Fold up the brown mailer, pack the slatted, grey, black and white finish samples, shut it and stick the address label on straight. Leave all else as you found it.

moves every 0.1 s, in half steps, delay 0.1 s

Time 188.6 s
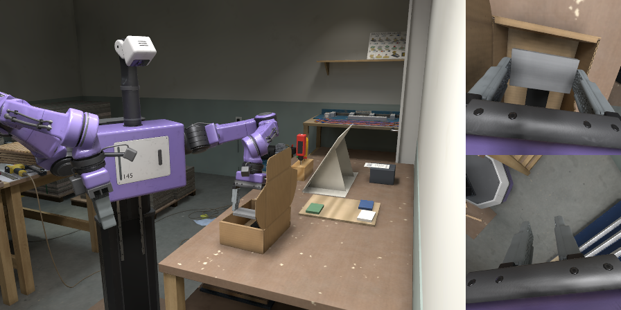C514 R430590445515598509551500414033e352531489 L513622536490598482412500548089e535563629

hold
hold
L499530502
L499560502
L499592504
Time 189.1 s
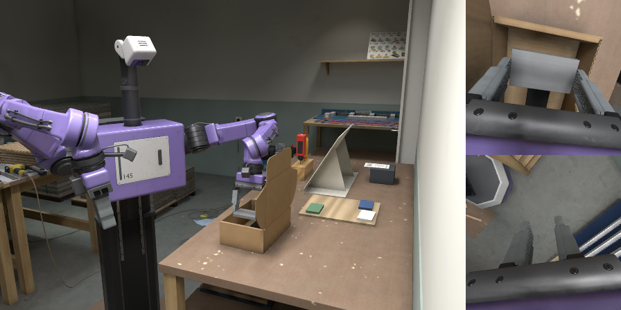C514 R430590445515598509551500414033e352531489 L513626536490598482412500548089e535564629

L499604504
L499594504
L499574504
L497542501
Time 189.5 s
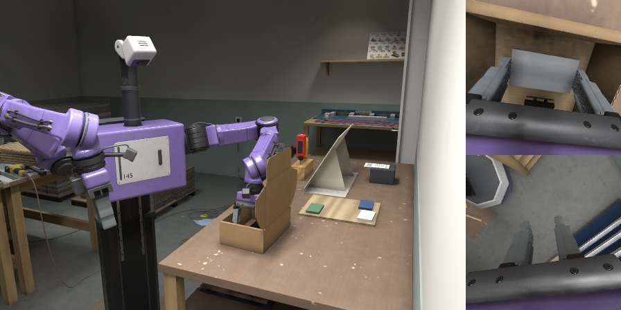C514 R430590445515598509551500414033e352531489 L514642537490598482412500548089e536568627

L497520503499500497510
hold
L499500502500500500500
hold
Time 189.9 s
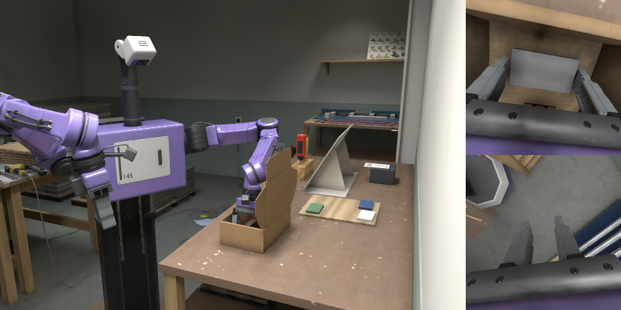C514 R430590445515598509551500414033e352531489 L513645537491598482412501548094e536569627

hold
hold
L497478501
L497452501
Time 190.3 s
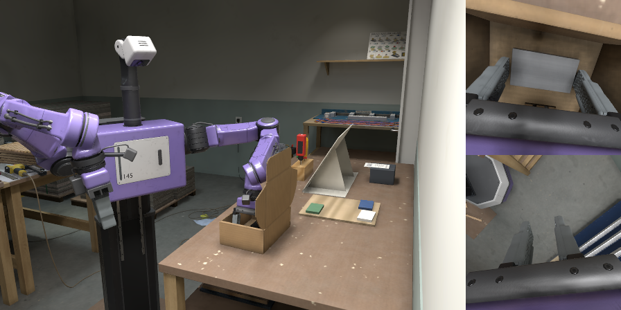C514 R430590445515598509551500414033e352531489 L514645537490598482412500548094e536569627

L500414506
L503392519
L518396552
L533418590
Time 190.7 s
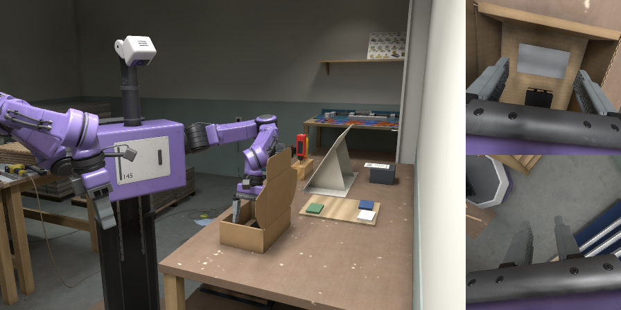C514 R430590444515598509551500414033e352531489 L515628539490598481412500548094e534566633

L544450623
L550472640
L554488646
L557492645
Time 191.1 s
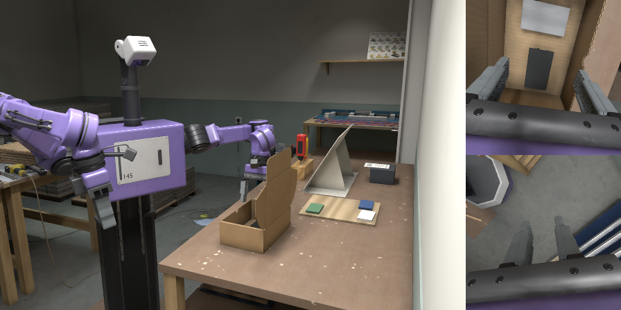C514 R430589445515598509551500414033e352531489 L524620561490598481412501548094e525577656

L563496641503500499500e416564594
L568498639e419542575
L575500637e423526564
L583500634503496499500
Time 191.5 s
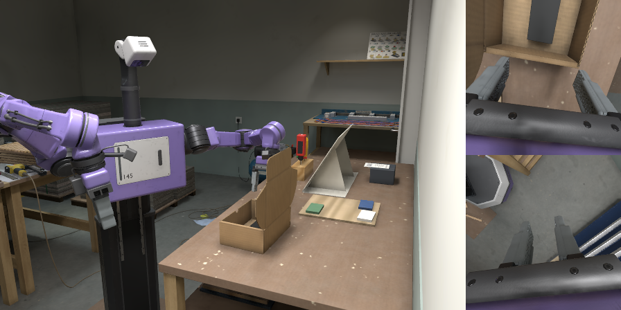C514 R430590445515598509551500414033e352531489 L535620585490598481412501548094e510588671

L600504613501480498500
L619508586498460499500
L638510542494432498500
L652512506491412496500
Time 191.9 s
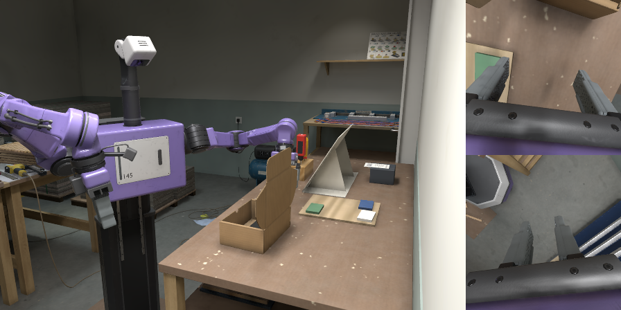C514 R430589445515598509551500414033e352531488 L552620600493597478406501535094e504589675

L657512483489400496500
L659514473490396494500
L656514465490400494500
L654516460490408494500
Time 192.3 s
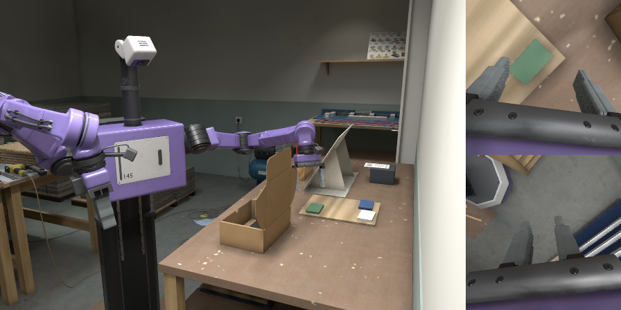C514 R430590445515598509551500414033e352531489 L582623596511596473404503471094e515588667

L650518452490418494500
L648520447491424494500
L644518445491428494500
L637516447492434493500
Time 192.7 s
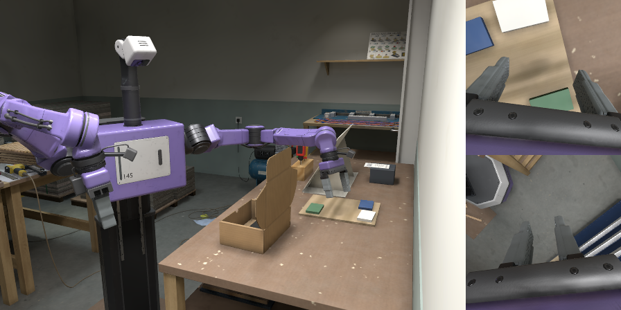C514 R430590445515598509551500414033e352531489 L607627586524594476428501431094e527575652

L616512456494444493500
L589510464494456493500
L554506478496472494500
L523504490
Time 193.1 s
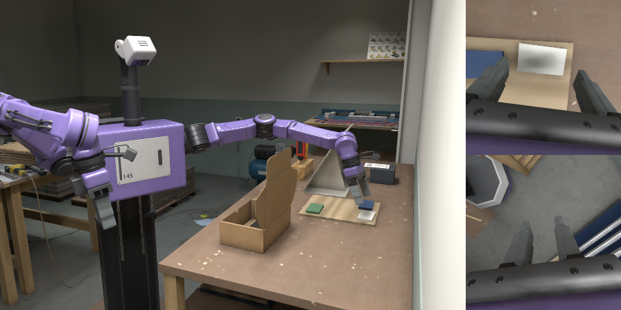C514 R430590444515598509551500414033e352531489 L624629579532593481450500413094e534566633

hold
hold
hold
L498530499
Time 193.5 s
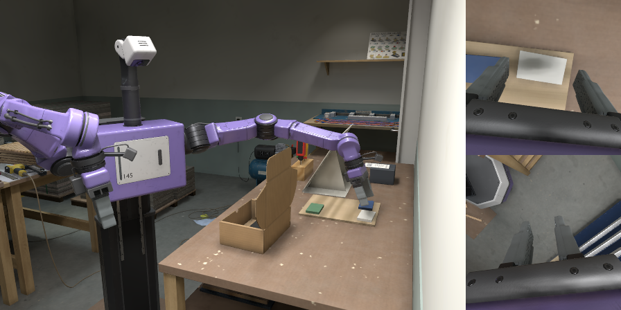C514 R430589445515598509551500414033e352531489 L625629579533592482452500412094e535566632

L498560499500502500500
L497578501
L497572501
L497548501500500500500
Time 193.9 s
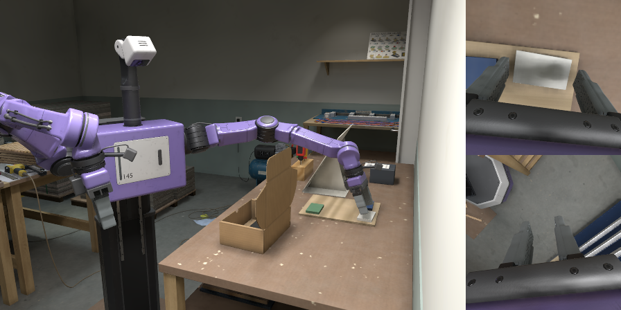C514 R430590445515598509551500414033e352531489 L626640579533593482451500413094e535569630

L496522500
hold
hold
hold
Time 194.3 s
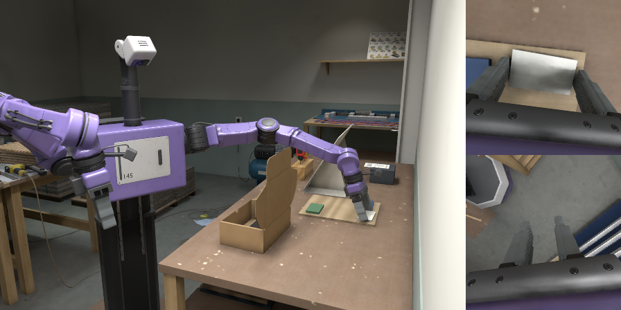C514 R430590445515598509551500414033e352531489 L625643579533593482451500413094e536570629

L497500503500500500494
hold
L497500503500500500494
hold
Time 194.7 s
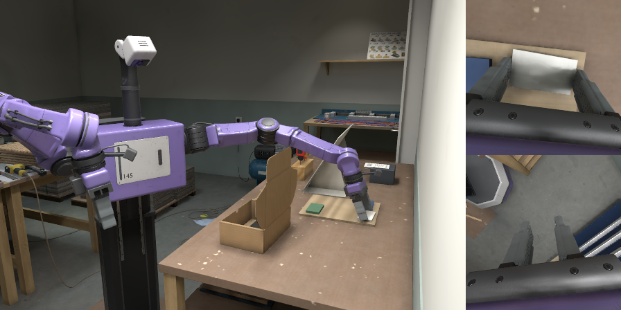C514 R430590445515598509551500414033e352531489 L625643579533593482451500413089e536570629

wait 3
L490478503500502500500
L480458507500510500500
L449438521500530500500
L413436535500554500500
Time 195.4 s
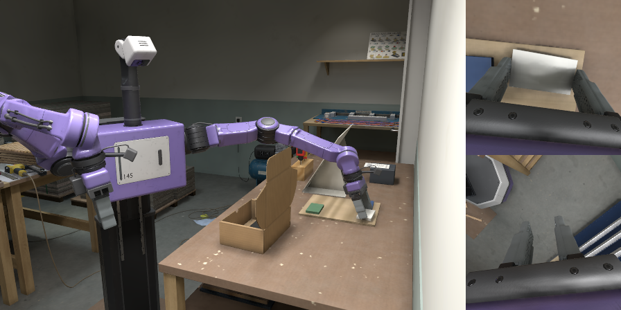C514 R430590445515598509551500414033e352531489 L624639580532593481448500415089e534569635

L380442547500574500500
L361450553500586500500
L352458553499590502500e431592604
L349464550501592503500e432576580
